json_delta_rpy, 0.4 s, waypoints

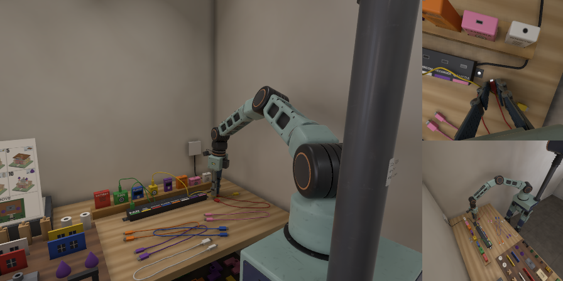R 663 -210 30, 8 4 -100, 43 -90 0, 20. Camera -192 448 518, 78 -58 -22, -59 -80 0

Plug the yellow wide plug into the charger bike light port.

{"arm": {"position": {"x": -0.1, "y": -0.4, "z": -4.8}, "rotation": {"roll": 0.0, "pitch": -0.1, "yaw": 0.0}}}
